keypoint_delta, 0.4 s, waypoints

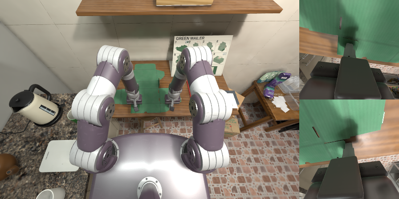R 146 779 394, 1 100 -1, 100 -1 2, 0. L -99 771 388, -1 100 0, 100 1 3, 0. Base. Head 0 60. Camera 792, 0 87 50, 100 0 0

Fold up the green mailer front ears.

R496480500498500500498500500 L499504500503499500503499500 B500501500
